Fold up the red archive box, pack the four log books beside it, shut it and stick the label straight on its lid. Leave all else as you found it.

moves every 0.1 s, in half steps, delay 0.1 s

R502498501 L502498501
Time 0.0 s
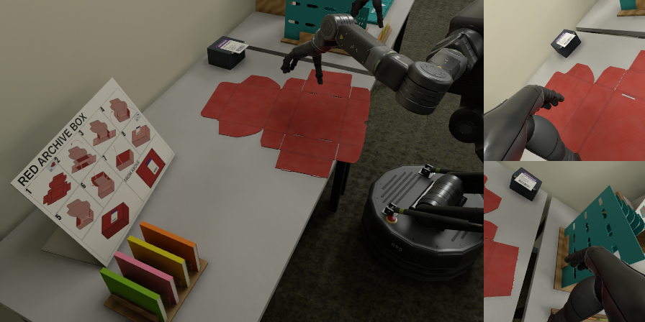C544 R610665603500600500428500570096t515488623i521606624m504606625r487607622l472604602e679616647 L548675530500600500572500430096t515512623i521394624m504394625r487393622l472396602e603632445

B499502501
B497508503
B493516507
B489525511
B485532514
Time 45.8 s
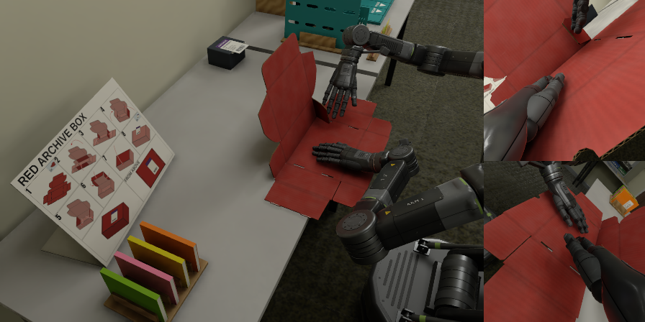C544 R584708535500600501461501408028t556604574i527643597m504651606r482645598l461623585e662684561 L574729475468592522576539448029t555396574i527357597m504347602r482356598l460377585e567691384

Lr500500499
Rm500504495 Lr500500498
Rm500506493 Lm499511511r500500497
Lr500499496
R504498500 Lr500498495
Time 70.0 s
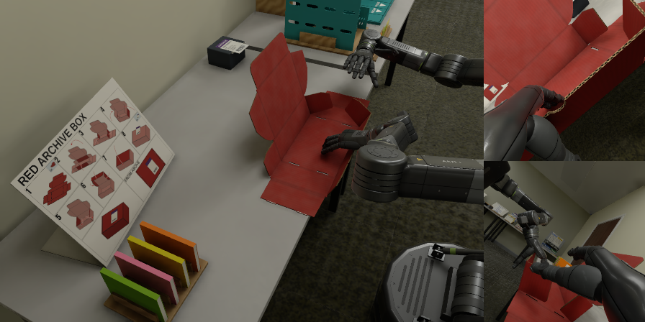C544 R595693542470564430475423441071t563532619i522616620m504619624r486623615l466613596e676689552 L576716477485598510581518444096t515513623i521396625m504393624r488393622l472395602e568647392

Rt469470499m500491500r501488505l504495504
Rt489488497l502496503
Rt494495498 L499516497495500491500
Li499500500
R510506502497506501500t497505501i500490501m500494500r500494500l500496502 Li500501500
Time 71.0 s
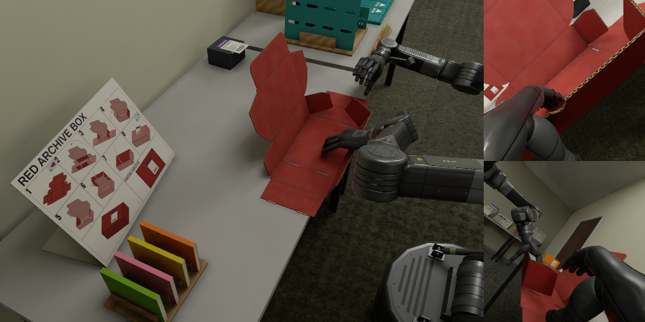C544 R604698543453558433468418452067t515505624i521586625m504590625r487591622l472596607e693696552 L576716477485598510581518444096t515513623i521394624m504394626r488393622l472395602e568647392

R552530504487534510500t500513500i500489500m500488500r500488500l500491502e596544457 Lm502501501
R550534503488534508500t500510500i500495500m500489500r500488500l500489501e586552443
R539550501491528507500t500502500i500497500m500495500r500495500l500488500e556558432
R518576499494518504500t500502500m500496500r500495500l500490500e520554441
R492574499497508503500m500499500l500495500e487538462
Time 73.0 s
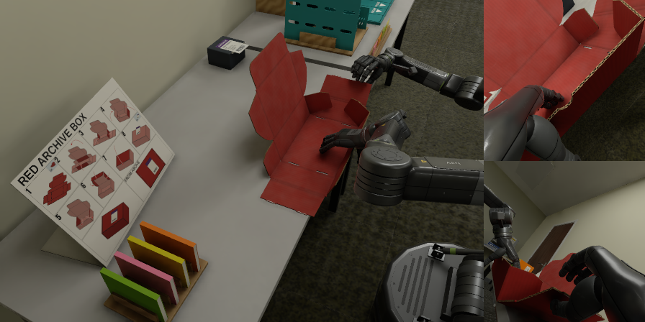C544 R598692543438542434472409469038t515519625i521572626m504573626r487573622l473575609e696707544 L574715476492600505573509433096t515513623i521394624m504392624r488393622l472395602e568644387

R456462480494482504500t500503499 L493508486482524480500m501506503
R455464477494482504500t500503499 L492508488482524480500e503474493
R455466473491482505500 L492508488480524481500t499499500
R457468467491482507500 L494508489479524483500m502507503
R459472464491484507500t499502500 L494508489479524483500
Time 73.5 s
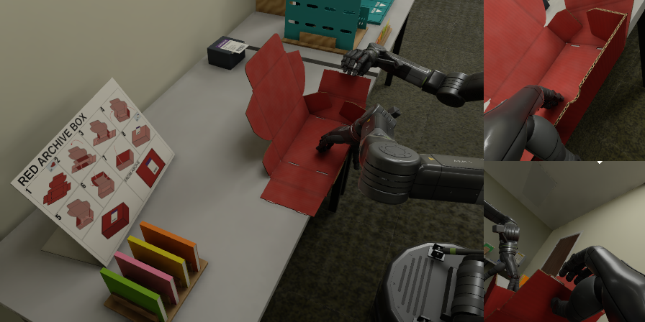C544 R588683538448535422480406471036t516522624i521572626m504573626r487573622l473575609e680703544 L572712474502600495559495420096t515512623i521394624m504393625r488393622l472395602e569638383

R463476459491484507500 L494510489479526483500
R466478456491488505500e459494483 L494510489481526483500t500499500
R468482452491494505500e473502482 L496512488482526486500
R467488448494500504500 L496514488481528488500
R468492446494500504500t499500500 L496514488480530490500t500499500
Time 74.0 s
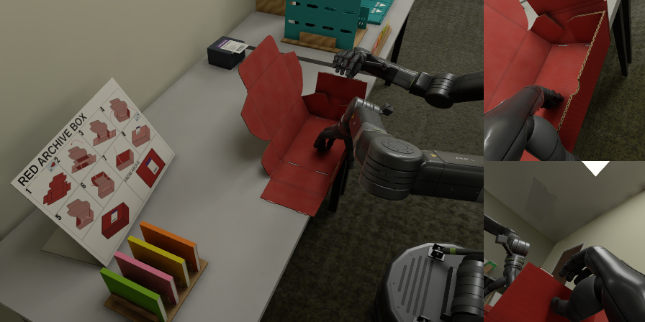C544 R579678527454526415487404477035t515523624i521572626m504573626r487573622l473575609e668701540 L569710473506599484541483411096t515511623i521394624m504394625r488393622l472395602e569635383

R474498453 L499514487484524491500t500498500
R480504464 L503516488489514491500
R488512476 Lt499498501
R492518484t499499501 Lt499497501
R495524491 Lm503506503
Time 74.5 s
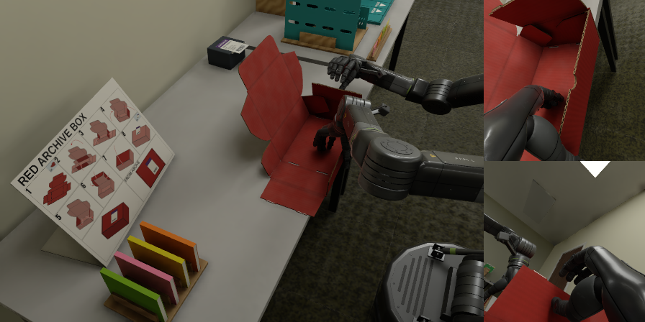C544 R574679519454524415489403478034t515523624i521572626m504573626r487573622l473575609e664704535 L568710472505598480530479407096t516510623i521394624m503393625r488393622l472395602e569635383

R500524500503502499500 Lm504507502
R505524509506502496500t499494501 Lt498499500m504507502
R508524512509500493500t499492501 Lt498499500
R507520509509500493500t499491501 Lt498498500
Rt499490501
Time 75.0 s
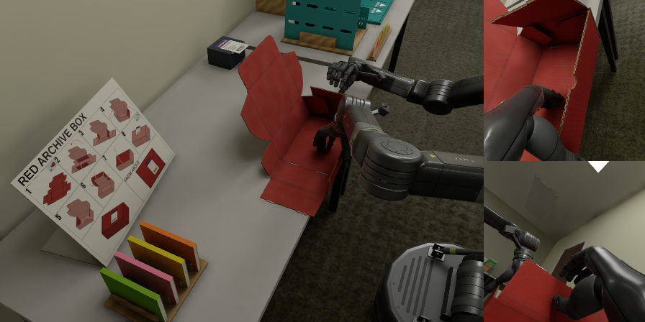C544 R575684520454529416486404475030t515527624i521572626m504573626r487573622l473575609e665704535 L568710472505598480530479407096t516507624i521394624m503393625r488393622l472395602e569635383

R502506501503500499500t500489501
R499504497t500489501 Lt498499501m504507502
Rt500489501 Lt498499501
hold
Rt500489501 Lt498499500
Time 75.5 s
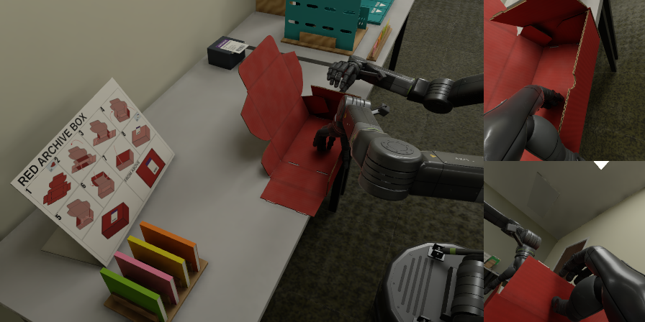C544 R575685521454531416485405473034t515523624i521572626m504573626r487573622l473575609e665703536 L568710472505598480530479407096t515507624i521394624m504394625r488393622l472395602e569635383

Lt499500499
hold
Rt500489501 Lt500499500
Lm503506502
Rt500489500
Rt500489500 L508518490m503505502
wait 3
Rt500491501
Lm502505502
Lt500499500
hold
Rt500492502 Lm502504502
hold
hold
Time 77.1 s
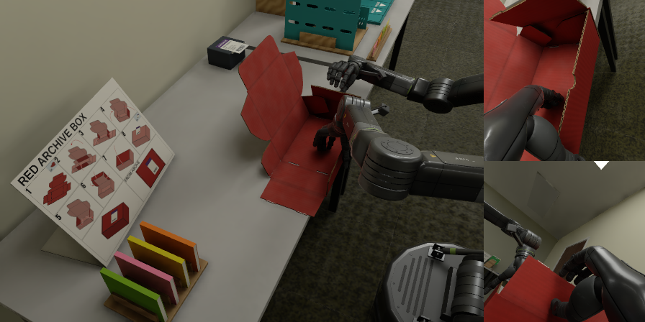C544 R575685521454531417485405473037t515520625i521572626m504573626r487573622l473575609e665703537 L568710472505598480530479407096t516506624i521394624m504394625r488393622l472395602e569636383

Rt500492501
Lt499499501
Rt500493500
Lt499500500
hold
Lm502504502
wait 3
R500506496503500499500t500494501i500498500m500499500r500499500 Lm503503502
R500508496514500493500t499500500i500499500r500496500l500496500
R499510497526500485500t500508498i500494499m500497499
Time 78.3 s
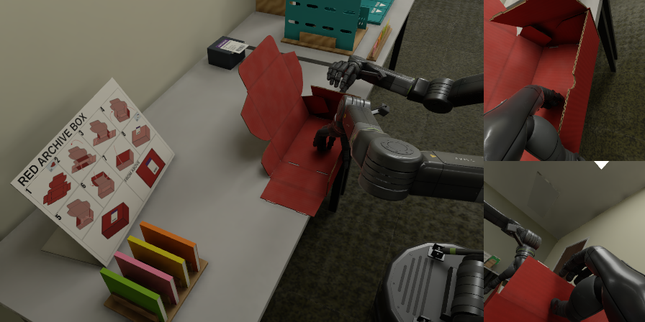C544 R575685521454531417485405472036t515521625i521572626m504572626r487573622l473575609e665703537 L568710472505598480530479407096t516507624i521394624m504394625r488393622l472395602e569636383

R498512499534500481500t502519495i500489497m500493498e510468534
R498510499536500480500t503526491i499484495m500491497
R499510502536500480500t502519494i499489497m500493498
R499508502536500480500t498484505i500509503m500503502 Lm502503501
R499510502536500480500t498479507m500507504
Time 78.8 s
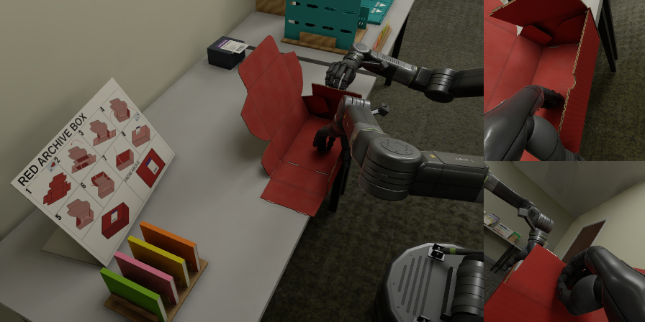C544 R575688522461558428473418449000t517547617i520557622m504563622r487569622l472571609e667696544 L568710472505598480530479407096t516507624i521394624m504394625r488393622l472395602e569635383

R498510499534500481500i501511503m500506502
R497514501516500492500i501508502m500503501 Lm502502502
R498518504497500503500
R500526506478500512500i500504501m500499500
R498530506470502516500i500501500 Lm502503502
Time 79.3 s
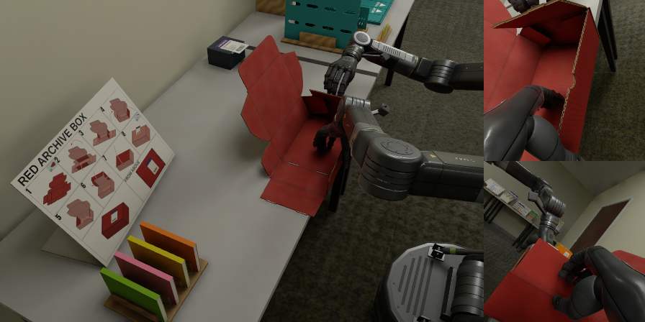C544 R575691523468573440466432436030t515526624i522571626m504570626r487569622l472571609e667691547 L568710472506598479530479407096t515507624i521394624m504393625r488393622l472395602e569635383

R495532502475502513500i499498499 Lt500501500
R492530499486500507500i499495499
R492522494506500496500i499496499
R490514492521500487500i500497500m500496500
R492508492522502489500m499494499
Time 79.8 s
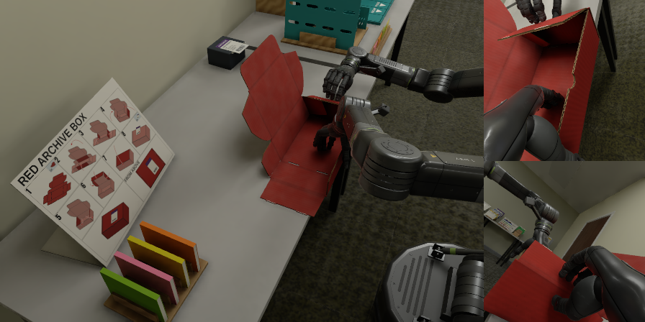C544 R575696524462560430472420447031t515526624i521570626m504573626r487569622l472571609e665697542 L568710472505598480530479407096t515508624i521394624m504394625r488393622l472395602e569636383

R495508496511502494500i500498500m499494499
Ri500498500m499494499 Lt501498500m502503502
Ri500497499m500493499
Lt500498501
Rm500492499 Lt499504500
R497512497 Lt499502500
Lt499504499
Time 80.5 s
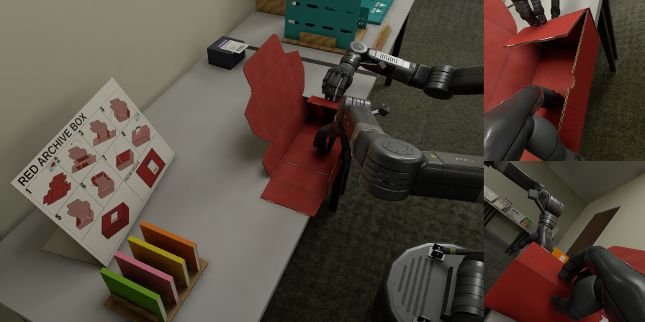C544 R574696524464568436468426440029t515526624i521569625m504570626r487569622l472571609e666695544 L568710472506598480530479407096t516508624i521394624m504393625r488393622l472395602e569636383

Rm500492498 L507508494
L507484494t500503499m502504502
L505452493493498497500e506470500
Ri499498500m500491498 L503416497500492500500t499500500e512450487
Re501494503 L501392498508484506500t500499500m499498499
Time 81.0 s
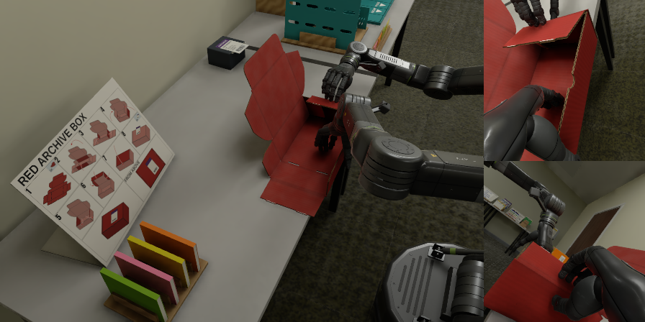C544 R574696524464567435468426441028t515526624i521568625m504570625r487569622l472571609e666695544 L569707471507597477530476408096t515513623i521394624m506396627r488393622l472395602e570634383

L501384498516476509500
Ri500498500m500490498 L497380503517470511500
L493384512517470511500m499499499
Ri500499500 L488384523517472511500
L482388534517474511500e522450515
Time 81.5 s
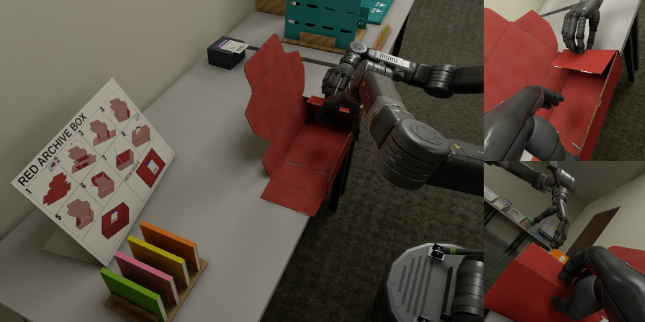C544 R574696523464567435468426440027t515525624i521567625m504569625r487569622l472571609e666694544 L568679472503599489549489413096t515512623i521394624m504394626r488393622l472395602e574620377

Ri500500501 L479390541515476511500e524448525
L478394543515476511500e524452531
L475396544516476509500e524456536
L471396544515476511500
Ri500500499 L459408548513480510500
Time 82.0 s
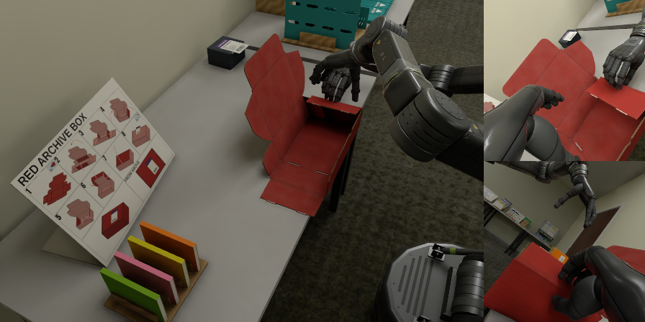C544 R574696524464567435468426440028t515525624i521568626m504569626r487569622l472571609e666694545 L562653482495600503566505425096t515512623i521394624m504394625r488393622l472395602e580608383

Rm500491497 L436432551510484506500
L415464554507490503500
Ri500501500 L400488554e496522572
Rm501491498 L396500552
L393504551
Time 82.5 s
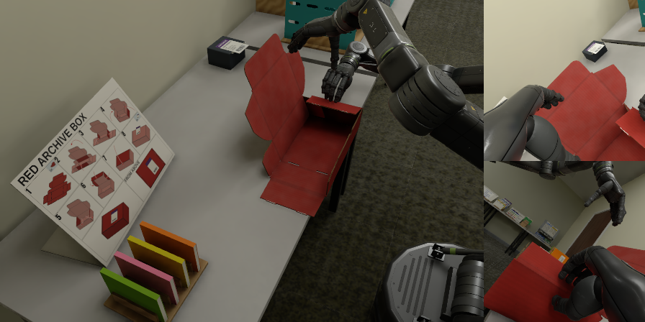C544 R574696523464567435468426440027t515525624i521568625m504568625r487569622l472571609e666694545 L546638495491599509574513435096t515512623i521394624m504394625r488393622l472395602e582607397

L399510547
L412516540
L427524535
Rm500490498 L450542523
L477566510
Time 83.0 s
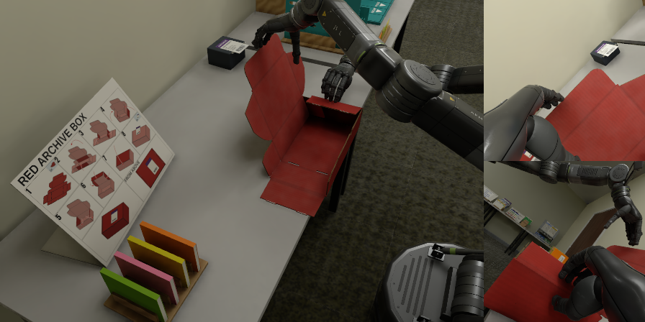C544 R574696524464567436468426440028t515525624i521568625m504569625r487569622l472571609e666694545 L523641507491599509574513434096t515512623i521394624m504394625r488393622l472395602e584618420

L505560493e472512463
L529528482e479486441
L543498474
L550490473i500502501
Rm500491497 L547490474498500499500
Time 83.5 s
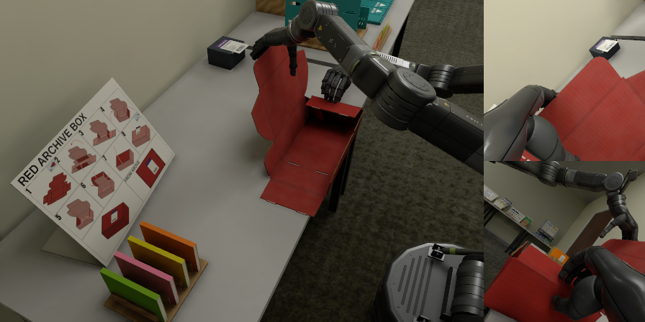C544 R574697523464568436468426440027t515525624i521568625m504568626r487569622l472571609e666694544 L525650506489599510574515435096t515512623i521393624m504394625r488393622l472395602e580619414

L547488474
L547488474i500502501
L547484474
L547482476e507474468
R502504501501500498500 L547482476i500499499
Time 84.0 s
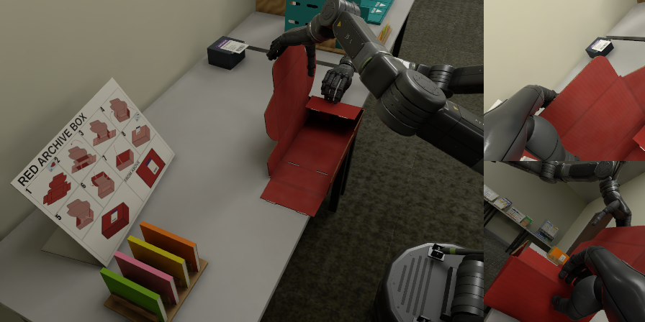C544 R574697523465568436468427440027t515525624i521568625m504568625r487569622l472571609e666694544 L536647500489599509574514435096t515512623i521395625m504394625r488393622l472395602e579613403

Rm500492497 L547482476
L547482476
L536486480
L520492489
Rm500494498
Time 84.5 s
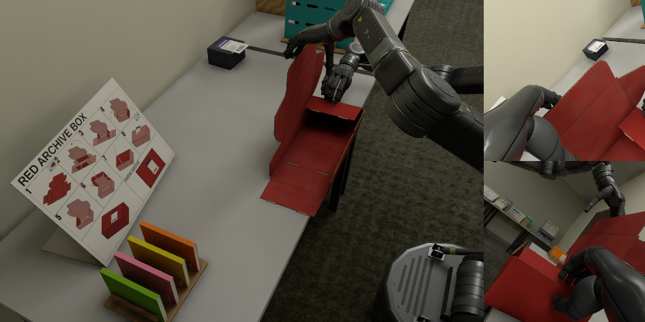C544 R574697523465568436468427440027t515525624i521568625m504567625r487569622l472571609e666694545 L547643495489599509574514435096t515512623i521398625m504394625r488393622l472395602e581608396

hold
hold
Rm501496499
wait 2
Rm500497499
hold
Rm500497500
Rm500497500
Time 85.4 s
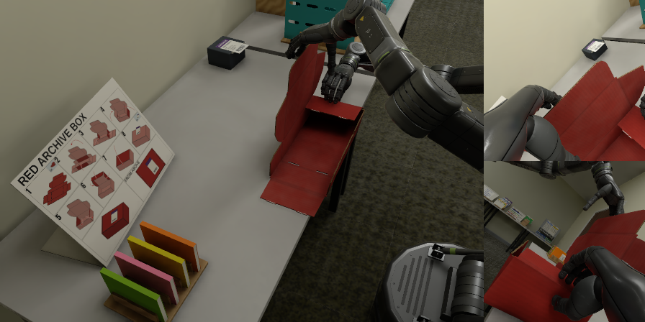C544 R574697524465568436468427440027t515526624i521568625m504567624r487569622l472571609e666694545 L547643495490599509574514434096t515512623i521398626m504394625r488393622l472395602e581607395

Rm500498500
hold
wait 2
Rm500498500
hold
hold
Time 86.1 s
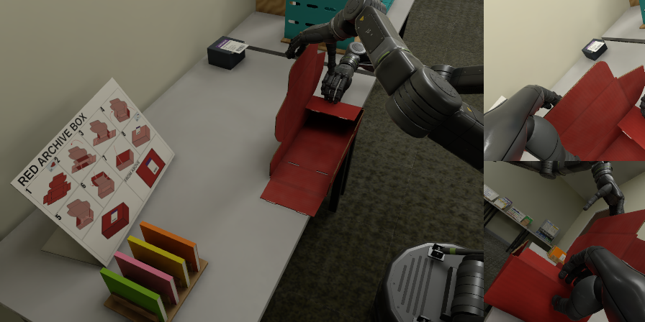C544 R574697524465568436467427440027t515526624i521568625m504568625r487569622l472571609e666694545 L547643495490599509574514434096t515512623i521398626m504394625r488393622l472395602e581607395

hold
Rm500498499
hold
hold
hold
Rm500498500
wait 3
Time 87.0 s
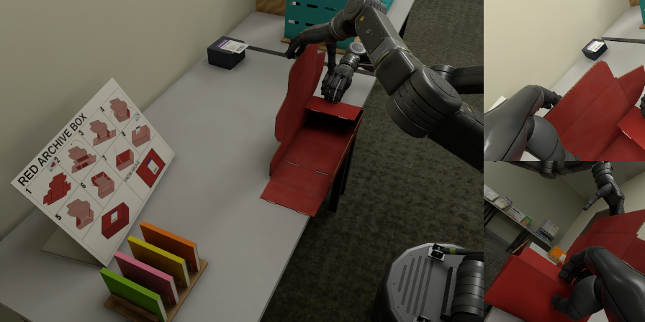C544 R574697524465568436467427440028t515526624i521569625m504569625r487569622l472571609e666694545 L547643495490599509574514434096t515512623i521398626m504394625r488393622l472395602e581607395

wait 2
Rm500497500
hold
R500500496503500499500
R498500495514500493500
R497498492526500485500m500497499
R493498491534500481500
R492500488536500480500
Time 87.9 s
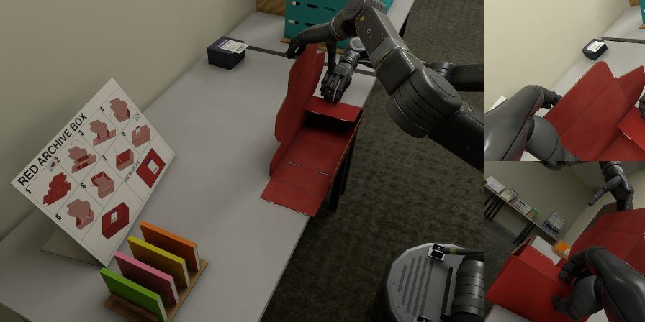C544 R573697523469577444464436432027t515526624i521569625m504568625r487569622l472571609e666692546 L547643495490599509574514434096t515512623i521398625m504394625r488393622l472395602e581607395

R491500490536500480500
R493502491534500480500
R492502492534500480500
R490504492534500481500m499500501
R489512495528500485500
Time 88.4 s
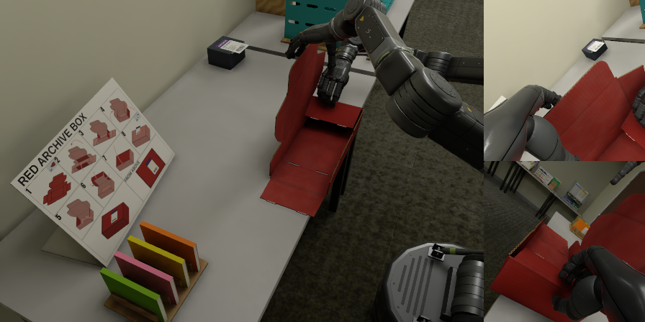C544 R572698522483593468456464418027t515526624i521569625m504567624r487569622l472571609e661683548 L547643495490599509574514434096t515512623i521398625m504394625r488393622l472395602e581607395

R487522501517502490500
R490530504508502497500
R491532505506502502500m500499501
R493530501515502500500
R493526497528502496500i500499500m501498500e492486499
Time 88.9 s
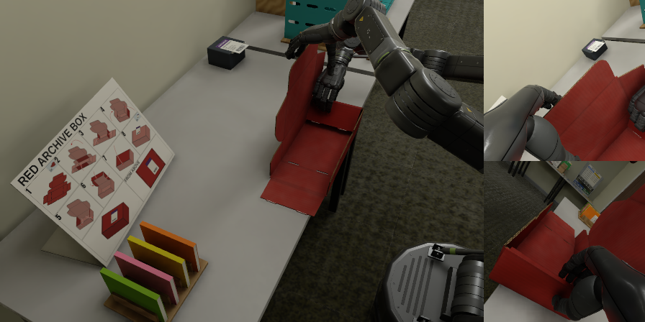C544 R569703523486597480454476415029t515525624i521569625m503570626r487569622l472571609e657681547 L547643494490599509574514434096t515512623i521398625m504394625r488393622l472395602e581607395

R492522492537502494500m501497500
R494520493537502494500m501497499
R498514495526502495500i500498500
hold
R501502498
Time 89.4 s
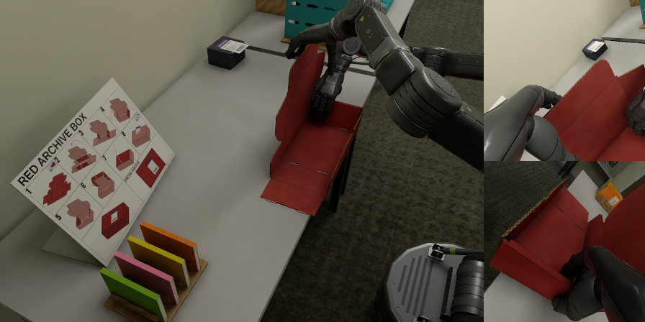C544 R567707523491599505452500412028t515524625i521568626m505567625r487569622l472571609e655677547 L547643494490599509574514434096t515512623i521398625m504394625r488393622l472395602e581607395

Rm499499500
hold
Rt500502500m499500500
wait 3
Rt500502499m501500500
Ri500500499 L500490500
L492464503
L492438503500504500500
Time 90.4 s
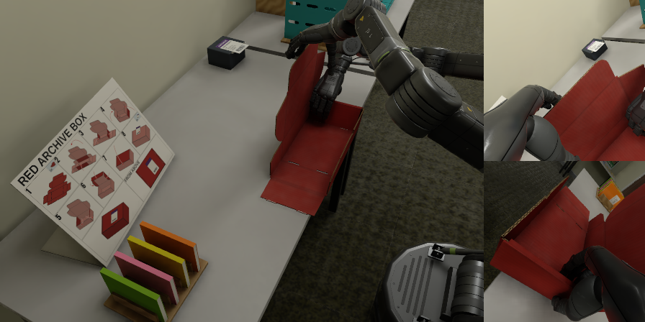C544 R567708523491599505452500412028t515525624i521568625m504568625r487569622l472571609e655677547 L547643495490599509574514434096t515512623i521398625m504394625r488393622l472395602e581607395

L517434485496514498500
Rt500504499r500495500l500495500 L547448465494526500500e507482468
Rt500508499i500497500m500497500 L566472449492534499500e502486447
Rt501512497i500494499m500496499l500496500 L571492449490536498500
Rt501513497r500497499 L561512456489538495500
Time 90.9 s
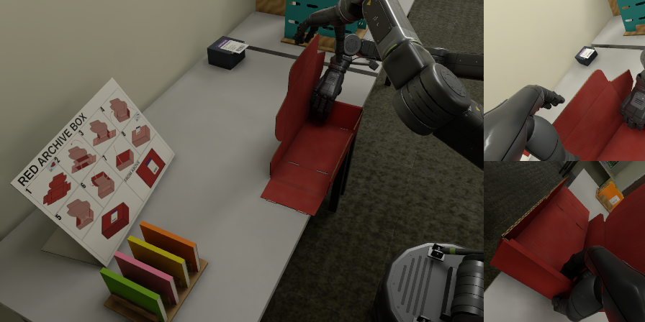C544 R567708523491599505452500412027t515526624i521568625m504568625r487566622l472568609e655677547 L553631490491599507564511424096t515512623i521398625m504394625r488393622l472395602e583604391

Rt501509498m500497499r500497499l500498500 L548526468489540495500
Rt500504500i500498500 L527546483489540495500
Rt500502500i500499500m500499500 L509560495489538495500
Rt500501500i499500500r501498499 L497572503489538495500
Rt499500500i500501500 L491576507491538496500e475548520
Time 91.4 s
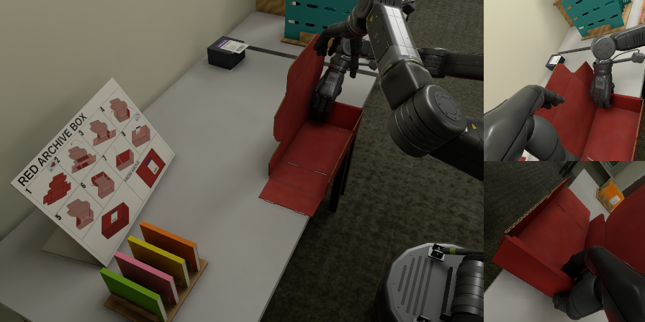C544 R567708523491599505452500412023t515528624i521566625m504567625r487565622l472565609e655677547 L563639483495600500536502407096t515512623i521398625m504394625r488393622l472395602e579610384

Rt499500500r500499500 L492576510491538496500
Rt499500500r499500500 L492576510490538498500
L492576510490538498500
Rr500499500 L492576508491538496500
Rt500501500i500501500 L492578508491540496500e487548538
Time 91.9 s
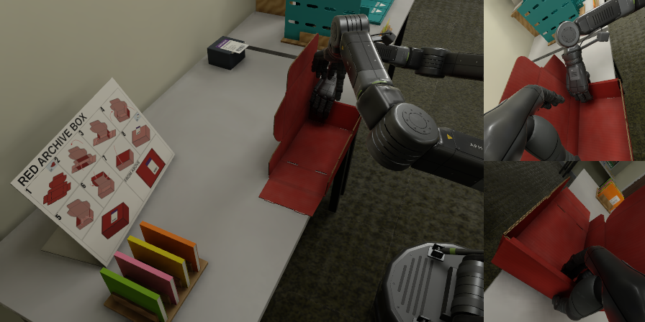C544 R567708523491599505452500412026t515526624i521568625m504567625r487566622l472565609e655677547 L560658485497600493504493400096t515512623i521398625m504394625r488393622l472395602e573622389

L491580507490538498500
Rt500501500 L490590509492534499500
Rt500501500 L490606509492526499500
L489614506496516498500e492562520
Rm500499500 L490614504e494558510
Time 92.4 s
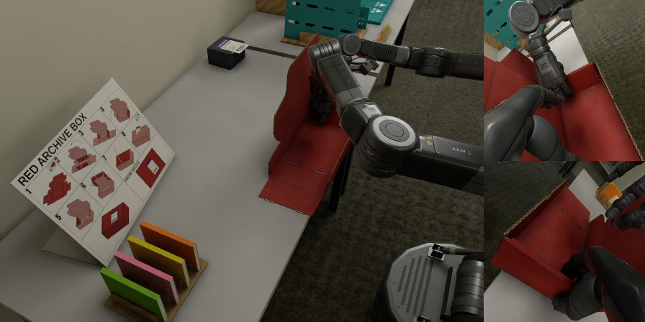C544 R567708523491599505452500412027t515525625i521569625m504567625r487565622l472565609e655677547 L558680487496599486475485404096t515512623i521397625m504394625r488393622l472395602e570636397

L490614503e495558507
L492610503e498558510
L495590502
L497564501
L498540499
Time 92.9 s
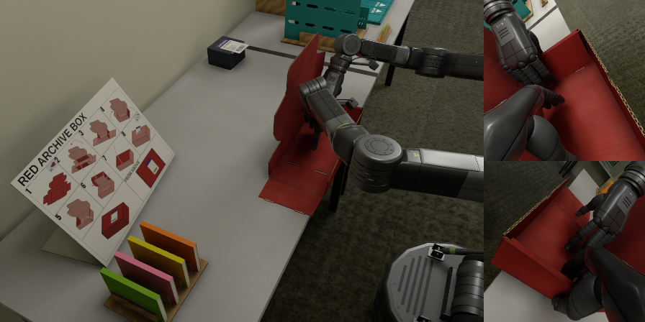C544 R567708523491599505452500412028t515525625i521569625m504567626r487565622l472565609e655677547 L555707489496599485472485405096t515512623i521397625m504394625r488393622l472395602e569649400

L500528500
L502524496
Rm500500499
hold
L500520494491500501500
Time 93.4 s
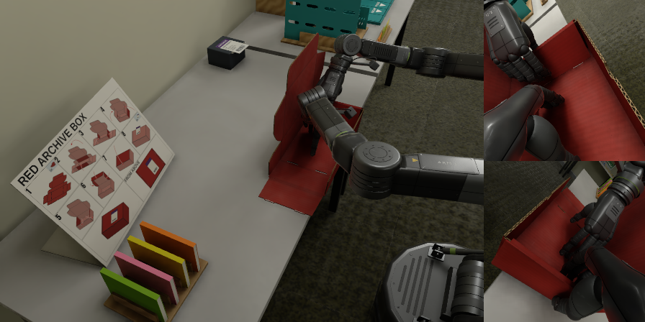C544 R568707523491599505452500412028t515525625i521569625m504567625r487565622l472565609e655677547 L555711490496599489472488405096t515512623i521397625m505396624r488393622l472395602e569653399

Rm500499500 Lm498497502
hold
Lm498496502
Lm497495502
Lm497494502
Rt501505499i500498500 Lm497493502
R500504504503500503500t502515496i500493499m500496499r501498499
R499510508503502508500t503527491i499487497m500493498r501496499 Lm497492501
R499514508504502510500t504534486i499484495m500490497r501495498 Lm496492500
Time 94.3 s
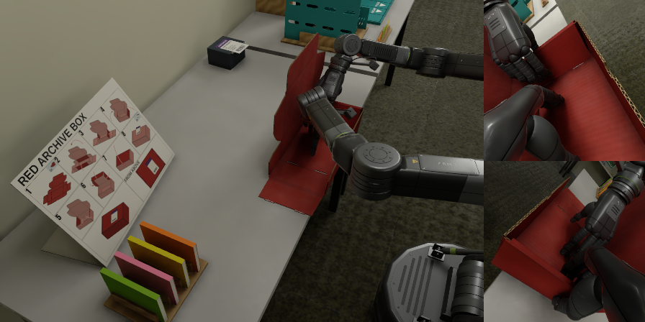C544 R568708523490599505452500412025t515527624i521567625m504567625r487565622l472565609e655678547 L555711489496599490472489405096t515512623i521397625m505396626r488393622l472395602e569653399

R498516506505500513500t503531487i499485495 Lm496491500
R499516508507500514500t503531487i499484495m500490497l500498500
R499516508509502515500 Lm497491499
R498516510509502515500r500496499 Lm497491499
R499516513510502517500
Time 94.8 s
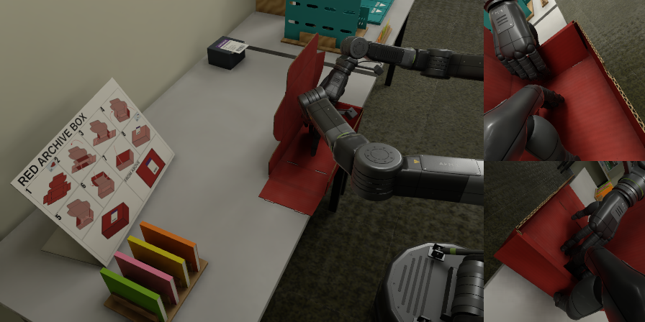C544 R568708524479597510452499412018t515531623i520565625m504565625r488564621l472563609e660680549 L555711489496599490472489405096t515512623i521397625m504395626r488393622l472395602e569653399

R498516514510502517500 Lm498491499
R498516514510502517500 L500522500
R499516513
hold
Rt504528488i500483494m501489495r500496499 Lm499494499
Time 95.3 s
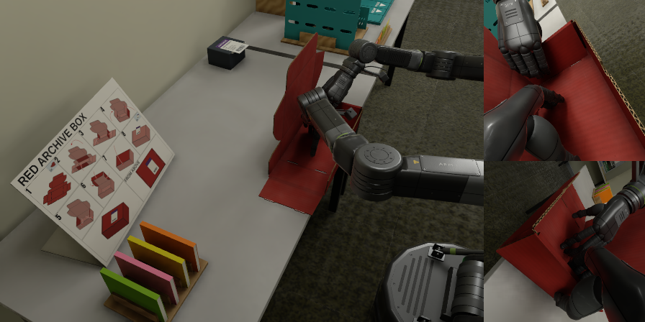C544 R568708525466593516452498412018t515532623i520566625m504565626r488564621l472563609e666683551 L555711489496599490472489405096t515512623i521396625m503392625r488393622l472395602e569653399

Lm499494500
Lm500495500
hold
hold
hold
Lm500496501
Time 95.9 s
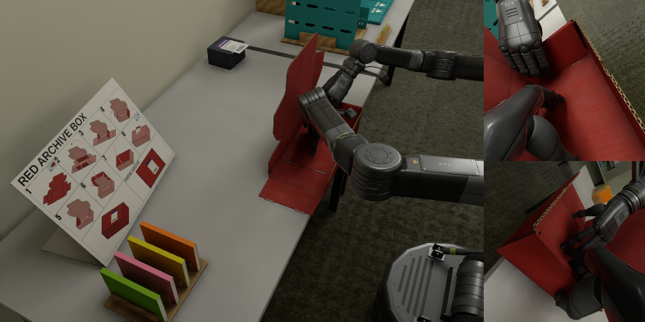C544 R568708525466593516452498412018t515532623i521566624m504565625r487564621l472563609e666683551 L555711489496599490472489405096t515512623i521396625m504392625r488393622l472395602e569653399

hold
hold
hold
hold
Lm500496501
hold
hold
Lm500496501
Lm500497501
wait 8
Rt504527489m500488495r500495498 Lm500497500
hold
hold
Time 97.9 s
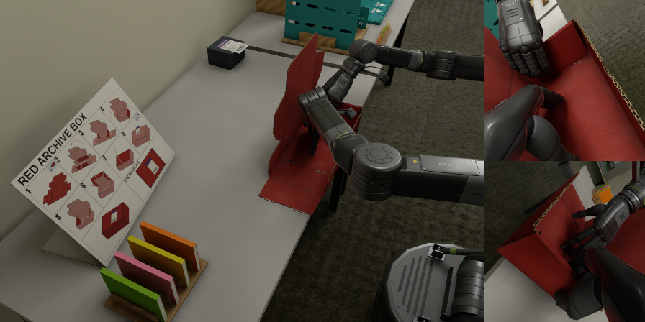C544 R568708525466593516452498412018t515532623i521565624m504565625r487563621l472563609e666683551 L555711489496599490472489405096t515512623i521396625m504393625r488393622l472395602e569653399

R500512511500500500500 Lm500498501
R500510511497500503500
R501508509495500502500
R501504509495500502500
R501502507494498504500
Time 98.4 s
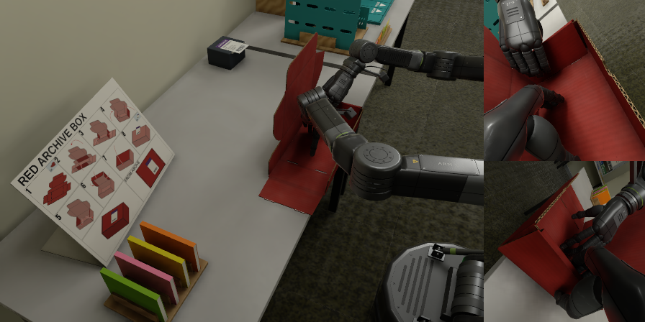C544 R568709525465593514453495412014t515535622i521564624m504564625r487563621l472563609e667683551 L555711489496599490472489405096t515512623i521396625m504394625r488393622l472395602e569653399

R502500505494498504500t503525490i499484496m501488495l500498500 Lm499497501
R501498503494498504500
R501496503496498505500i500485495m501488494r501496499
Rt504525490i500485495m500488495r501496499l501497500
Rt503523490m500490496r501496499l501496499
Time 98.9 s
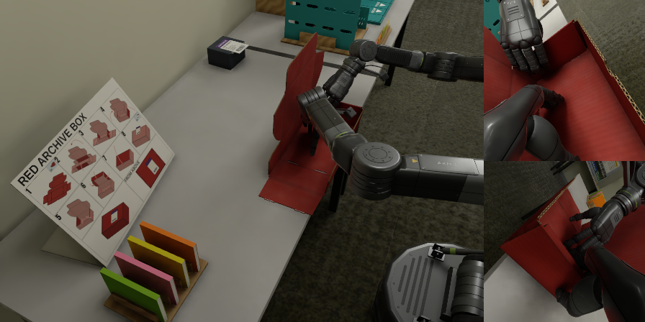C544 R568709526463592509455490411004t515539622i521557623m504559623r487560620l472561609e668684552 L555711490496599490472489405096t515512623i521396625m505395625r488393622l472395602e569653399

Lm499495501
R501496498t503524489 Lm498495501
Rt503525489
hold
hold
Lm498494500
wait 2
R499502497505504504500
R497510497514506508500 Lm498494501
R497516497521508513500
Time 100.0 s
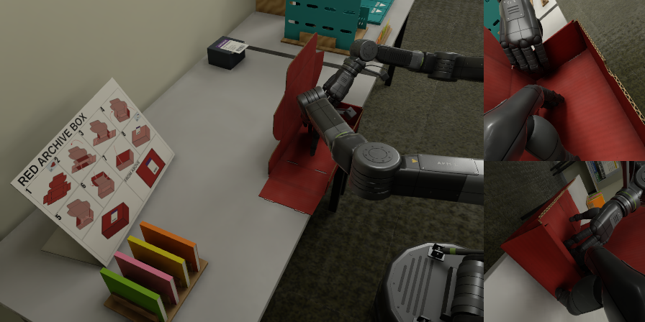C544 R568708526462592509455491411004t516538623i521557624m504558624r488559620l472560609e669685552 L555711490496599490472489405096t515512623i521396625m504394625r488393622l472395602e569653399

R495522496522506515500
R497526497518506518500 Lm499494500
R499530497515504521500e534518506
R501532498513502525500 Lm500494500
R501532498513500525500t504528486i499488495m500494497r500499500
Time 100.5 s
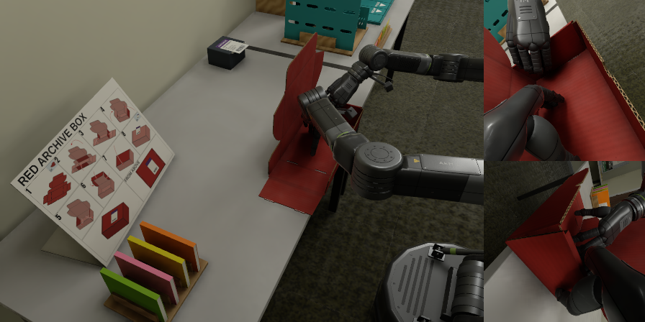C544 R568709526450583525452498412003t515538623i521556623m504557624r488559620l472559609e674686553 L555711489495599490472489405096t515512623i521396625m503394626r488393622l472395602e569653399

R503534499513500525500 Lm501494500
R503536497514500523500
R501534498511500515500
R501536498507498509500
hold
